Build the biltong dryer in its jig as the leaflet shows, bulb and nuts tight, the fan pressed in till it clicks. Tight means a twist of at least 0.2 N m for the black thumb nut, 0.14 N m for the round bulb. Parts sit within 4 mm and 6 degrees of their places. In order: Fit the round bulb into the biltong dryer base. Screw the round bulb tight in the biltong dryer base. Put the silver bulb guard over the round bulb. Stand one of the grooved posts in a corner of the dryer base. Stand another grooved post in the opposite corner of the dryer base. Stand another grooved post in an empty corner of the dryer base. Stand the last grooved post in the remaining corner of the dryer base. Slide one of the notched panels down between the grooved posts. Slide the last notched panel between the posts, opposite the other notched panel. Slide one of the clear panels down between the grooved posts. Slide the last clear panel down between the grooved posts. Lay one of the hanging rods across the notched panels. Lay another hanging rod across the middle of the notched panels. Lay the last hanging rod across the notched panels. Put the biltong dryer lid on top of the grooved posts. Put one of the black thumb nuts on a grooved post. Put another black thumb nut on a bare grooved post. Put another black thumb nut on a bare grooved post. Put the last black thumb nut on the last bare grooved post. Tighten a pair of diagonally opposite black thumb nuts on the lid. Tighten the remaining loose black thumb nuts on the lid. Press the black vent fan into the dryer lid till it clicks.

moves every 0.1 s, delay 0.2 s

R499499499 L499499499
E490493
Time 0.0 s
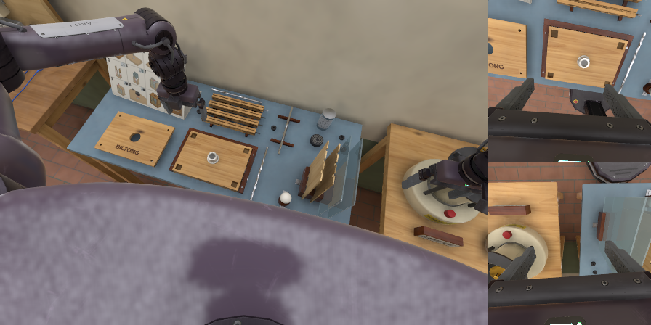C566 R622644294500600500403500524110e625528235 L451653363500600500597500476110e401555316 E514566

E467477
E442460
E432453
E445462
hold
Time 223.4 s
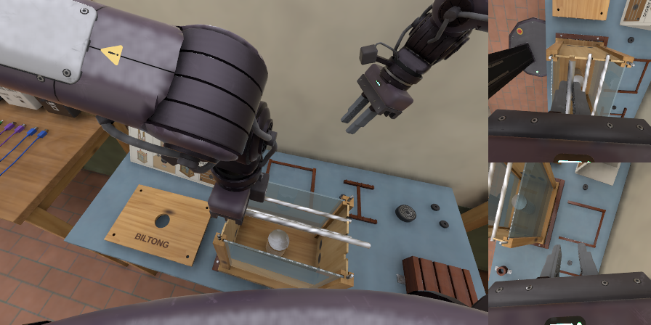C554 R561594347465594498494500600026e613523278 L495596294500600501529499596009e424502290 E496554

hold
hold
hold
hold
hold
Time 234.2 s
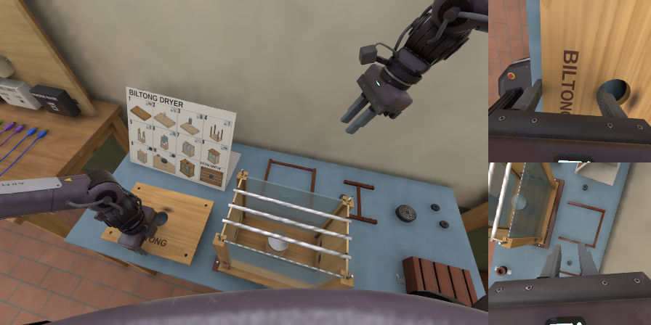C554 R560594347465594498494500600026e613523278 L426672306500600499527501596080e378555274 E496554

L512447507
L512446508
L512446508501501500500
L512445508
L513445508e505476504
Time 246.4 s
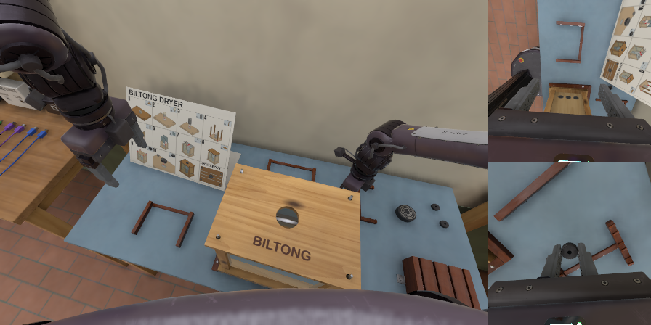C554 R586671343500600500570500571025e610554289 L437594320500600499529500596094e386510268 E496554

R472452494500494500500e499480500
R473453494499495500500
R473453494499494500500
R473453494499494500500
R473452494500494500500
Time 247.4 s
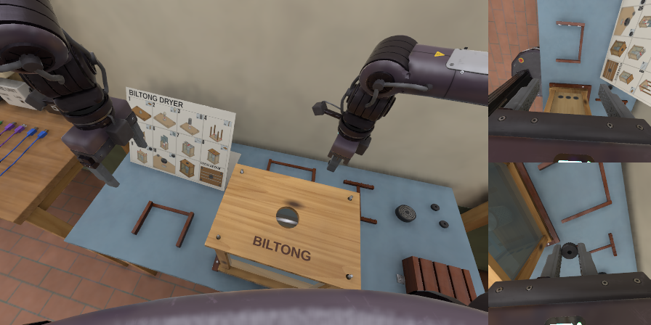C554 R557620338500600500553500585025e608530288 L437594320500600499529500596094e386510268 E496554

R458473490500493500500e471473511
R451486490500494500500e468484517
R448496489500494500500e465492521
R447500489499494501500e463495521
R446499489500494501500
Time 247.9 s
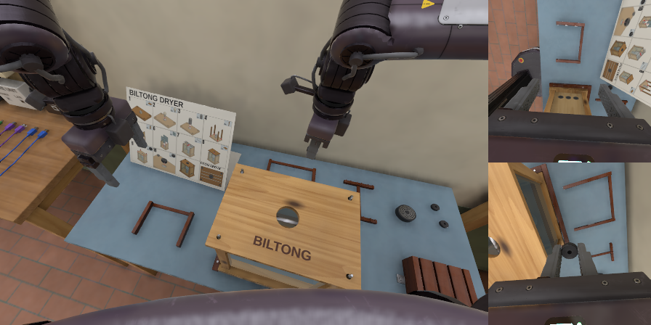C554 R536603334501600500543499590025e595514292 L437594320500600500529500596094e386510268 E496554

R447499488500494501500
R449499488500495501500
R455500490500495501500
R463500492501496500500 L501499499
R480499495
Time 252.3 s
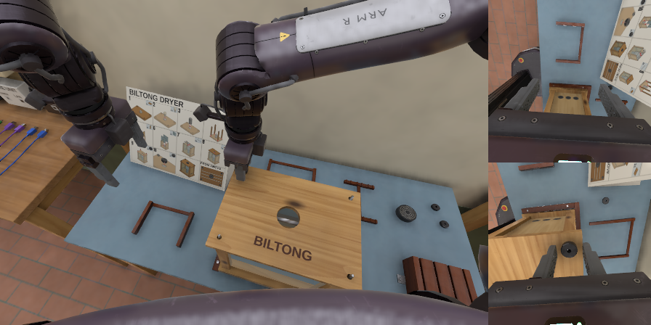C554 R498607327501600500529500596040e566512305 L438594320500600499529500596094e387510268 E496554

R506479527500496503500e499484490
R508492542500493505508e498496498
R508507545500491506500e499508506
R508520541500491506500
R506535529501491506500
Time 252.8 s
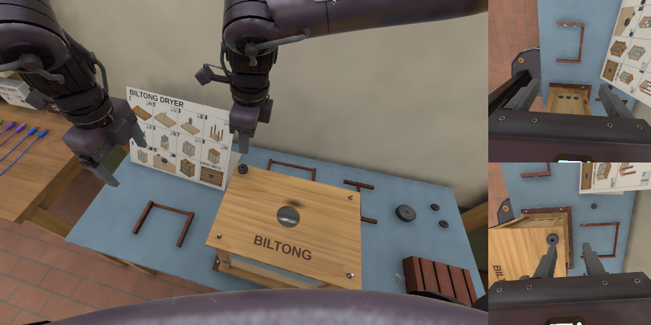C554 R500597341494600500521502598040e567508303 L438594321500600500529500596094e387510268 E496554

R503546517501491506500
R502551512501491506500
R503553511501491506500
R503553511501491507500
R502553511500491507500
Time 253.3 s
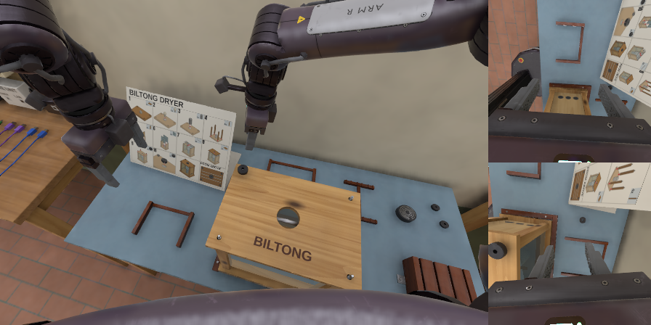C554 R502619354484599498503503600048e567523309 L438594320500600500529500596094e387510268 E496554

R502553512500491506500e496542511
R502553511501491506500e495548509
R501552511501492506500e493548508
R501551510501492506500
R499550508501493505500
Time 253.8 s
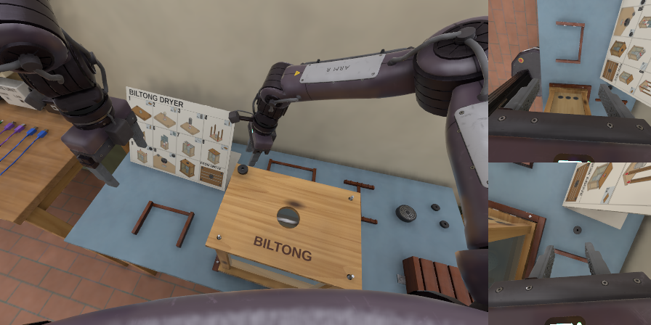C554 R503648361473596494486502599048e565545314 L438594320500600499529500596094e387509267 E496554

R496548505500494504500e476546498
R492541501500497503500
R491533497
R494517497
R499504498501500500500
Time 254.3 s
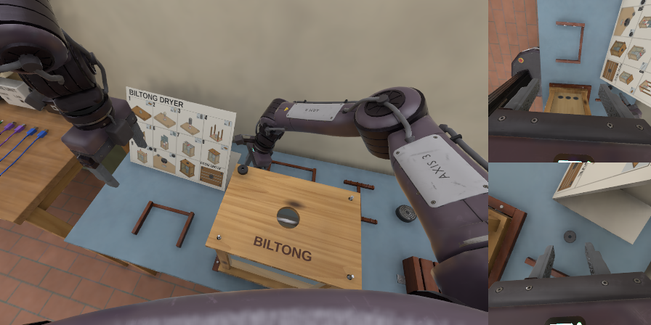C554 R501674365467594491476501597048e555566313 L438594320500600499529500596094e387510267 E496554

R501499499
hold
R501500498
R498506497
R495512496
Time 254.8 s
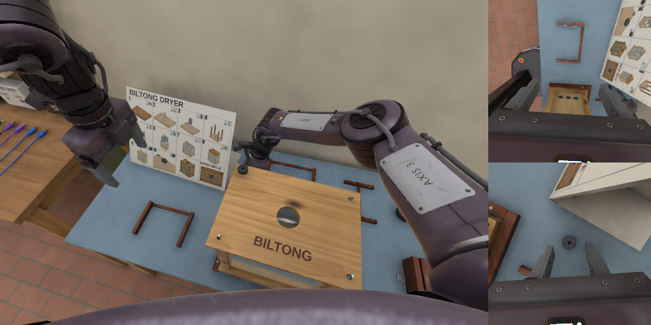C554 R500677365467594492476500597048e554567313 L438594320500600500529500596094e387510268 E496554

R494515497
R494514497
R497508498
hold
hold
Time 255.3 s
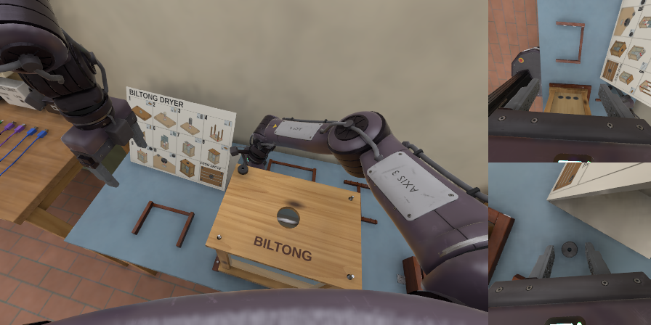C554 R497684364467594491476500597048e548573312 L438594320500600499529500596094e387510267 E496554

R501499498500500500460
R501499498500500500460
R501499498500500500460
hold
R501498499500500500460
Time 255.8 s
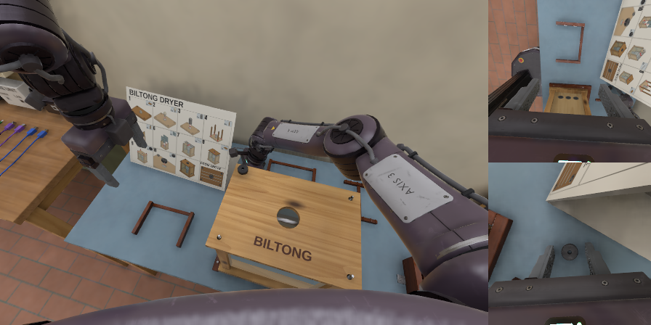C554 R497684364467594492476500597042e548573312 L438594320500600499529500596094e387510268 E496554

R501499498500500500472
R501499498
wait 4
R502487498
R502474498
R504464495500497500500
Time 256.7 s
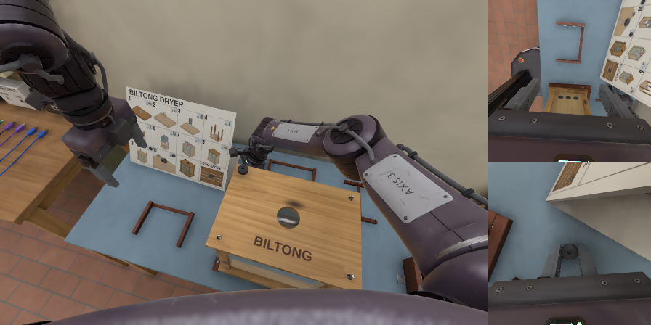C554 R497684363467594491476501597025e549571312 L438594320500600499529500596094e387510267 E496554

R506460490500493500500
R509453488500491501500
R510448486499489500500
R510446485499489500500
R510446484499489500500
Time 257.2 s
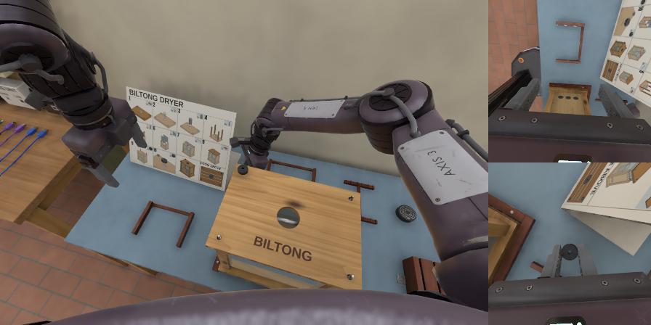C554 R499665361468594490468499595025e560556315 L438594320501600499529500596094e387510267 E496554

R510446484499488500500
R510446485500488500500
R510446485500488500500
R510446484499488500500
R510447482499488500500
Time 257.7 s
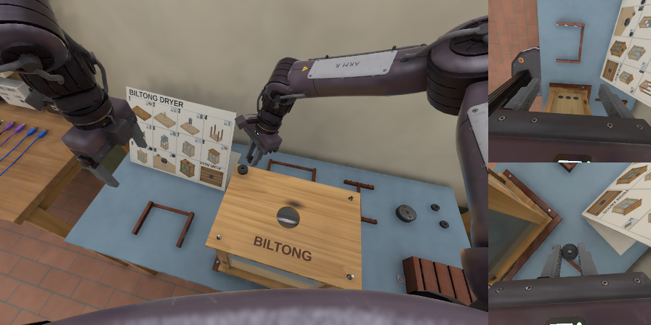C554 R504635353471594483448499586025e570534312 L438594320500600499529500596094e387510268 E496554

R509449478499488500500
R505456468499487500500
R501466457499486499500
R498479450499486499500
R494490445499487500500
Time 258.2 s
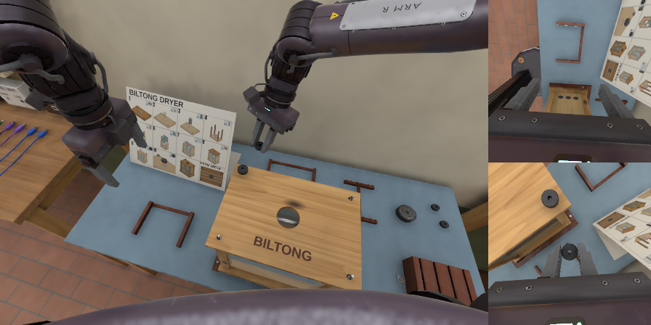C554 R508606339476594476428499570025e578514302 L438594320500600499529500596094e387510268 E496554

R492497444499488500500
R491499444500488500500
R487499445499489500500
R482500447499489500500
R474500452500488500500
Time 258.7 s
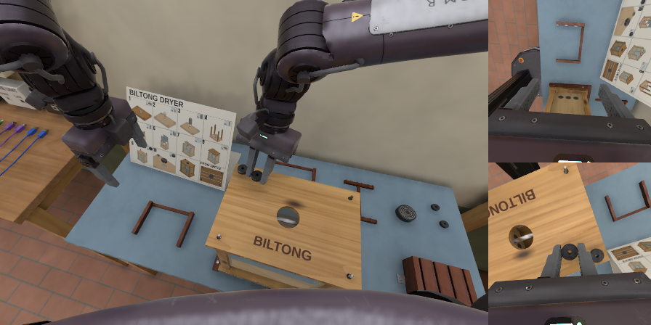C554 R503602310483594471414500551025e582511299 L438594320500600499529500596094e387510268 E496554

R468500458500488501500
R467500466499490501500
R472500475499492500500
R484499486
R495499495500499501500
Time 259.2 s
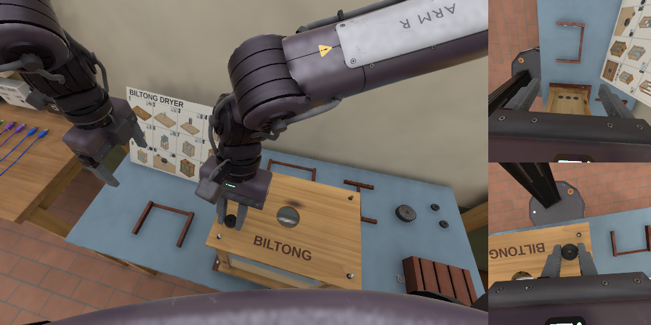C554 R488603288490594468405500532025e566510304 L438594321500600499529500596094e387510268 E496554

hold
hold
hold
hold
hold
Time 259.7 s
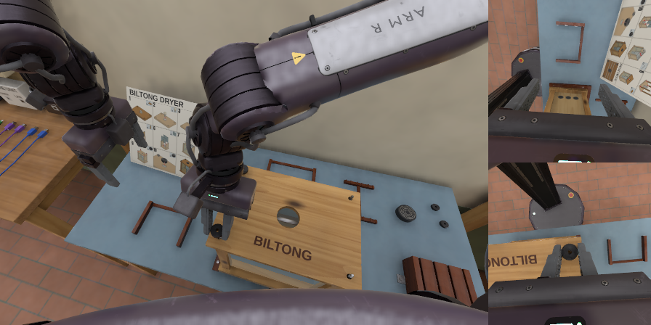C554 R485603286490594467404500529025e565511304 L438594320500600499529500596094e387510268 E496554

hold
R501500499
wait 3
R501501500
R502504501
R502509500
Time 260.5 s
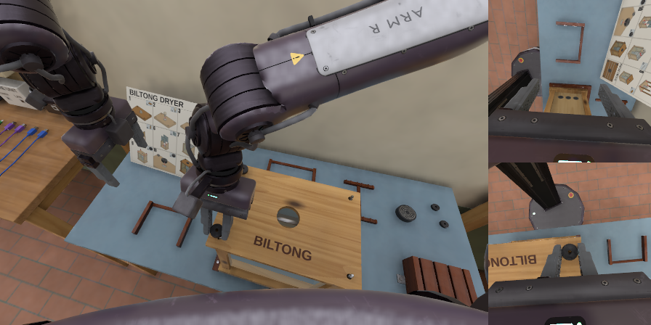C554 R485603286490594467404500530025e565511304 L438594320500600499529500596094e387510268 E496554

R501513499
R501511499
R501507499501500500500
R502505499
R502504499
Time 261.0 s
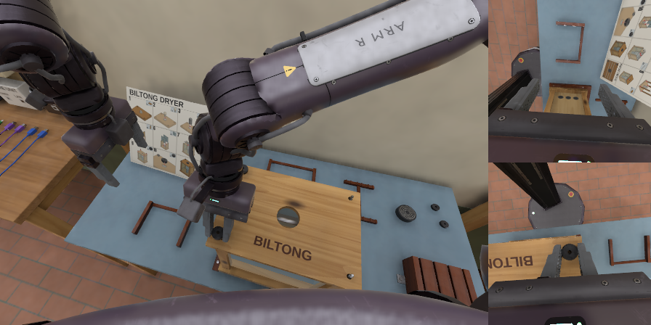C554 R485608286490594467404500529025e564513306 L438594320500600499529500596094e387510268 E496554

R501502499
hold
hold
hold
hold
hold
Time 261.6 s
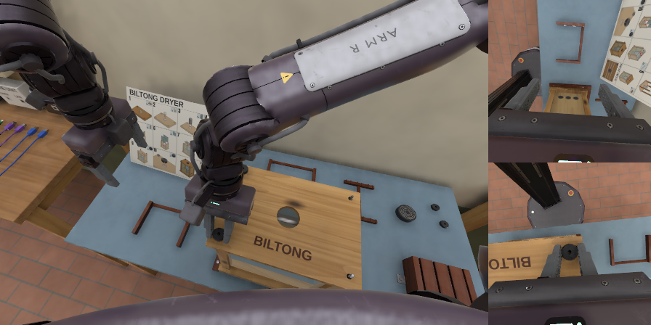C554 R485610286490594468404500529025e563514306 L438594320500600499529500596094e387510268 E496554

R502499498
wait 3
R501502499
R501503499500500500515
R501502499
hold
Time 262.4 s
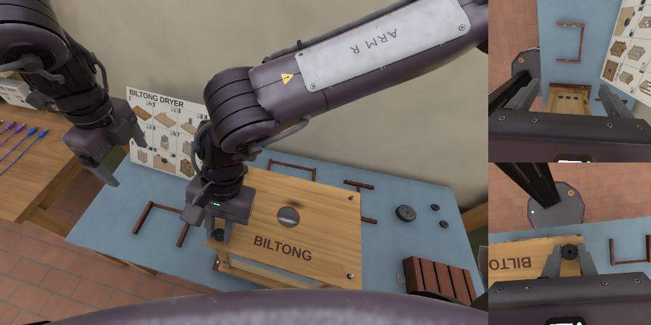C554 R485610286490594468404500529025e563514306 L438594320500600499529500596094e387510268 E496554

hold
hold
hold
hold
hold
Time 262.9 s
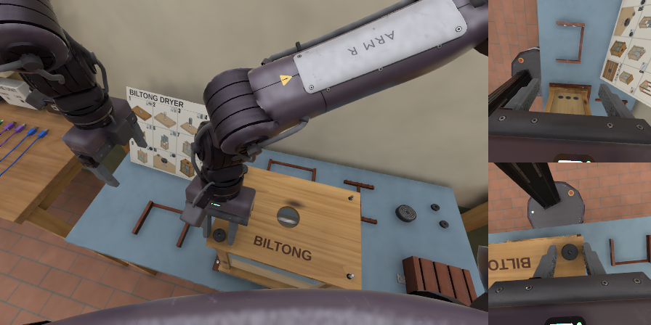C554 R485611286490594468404500529040e563514306 L438594320500600499529500596094e387510268 E496554

R503487503
R504475508
R507471511500501500500
R511472513500503499500
R523480518500508498500e523489487
R534490523500512498500
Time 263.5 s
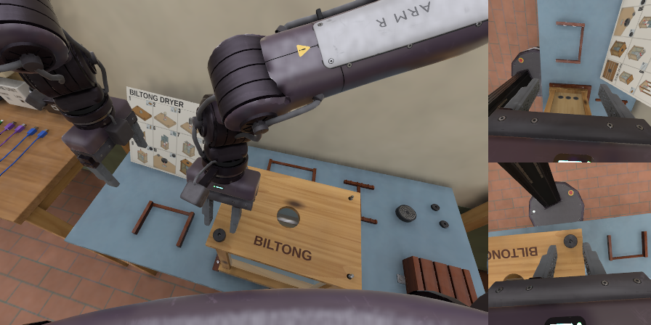C554 R487601290490594468405500531040e567510303 L438594320500600499529500596094e387510268 E496554

R542496526501515497500
R545499528501517497500
R546500527501517496500
R545500527501517496500
R544500527501517496500
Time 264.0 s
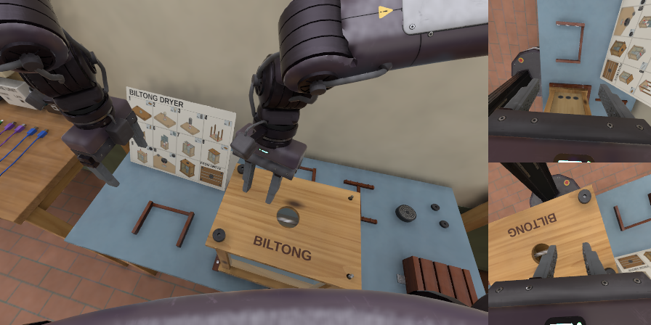C554 R510596306486595472418505557040e587509294 L437594320500600499529500596094e386510268 E496554

R545500527501517496500
R545500528501516496500e518502486
R545499528501517496508e514501487
R545499527502517496500e513503489
R546500526502517496500e512504491
